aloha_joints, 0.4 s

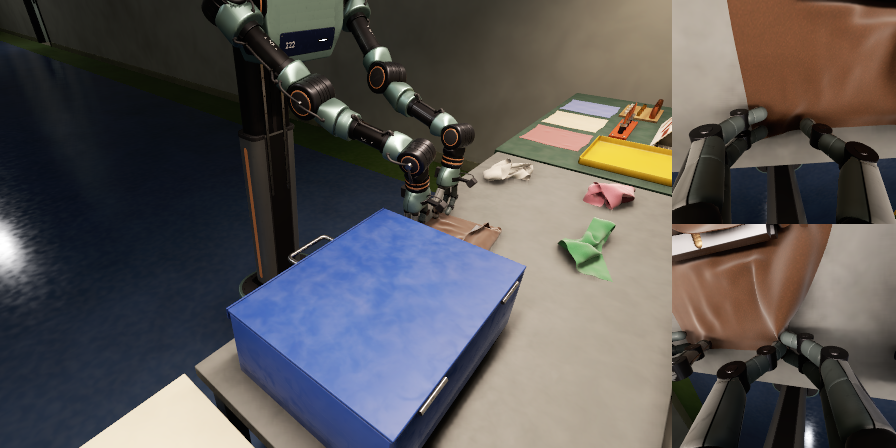R joints 44 -10 33 6 -76 95, 613 -80 866, 0 22 -98, 0 -98 -22, 0, tips 0 -6 146, 12 5 147, -12 5 146. L joints 42 -12 34 -2 -75 99, 598 81 846, 0 -13 -99, 1 -99 13, 35, tips 0 26 145, 12 -26 146, -12 -26 146. Torso joints 849. Base. Camera 1047 -910 1458, -56 63 -54, 75 66 0
[0.725, -0.213, 0.593, -0.036, -1.307, 1.727, 0.28, 0.000, 0.026, 0.145, 0.012, -0.026, 0.146, -0.012, -0.026, 0.146, 0.774, -0.177, 0.572, 0.098, -1.326, 1.666, 0.00, 0.000, -0.006, 0.146, 0.012, 0.005, 0.147, -0.012, 0.005, 0.146, 0.849, 0.000, 0.000, 0.000]

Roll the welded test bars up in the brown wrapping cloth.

[0.750, -0.214, 0.526, -0.033, -1.265, 1.732, 0.30, 0.000, 0.028, 0.145, 0.012, -0.027, 0.147, -0.012, -0.027, 0.146, 0.775, -0.177, 0.569, 0.099, -1.325, 1.665, 0.00, 0.000, 0.020, 0.131, 0.012, -0.015, 0.137, -0.012, -0.013, 0.137, 0.849, 0.000, 0.000, 0.000]
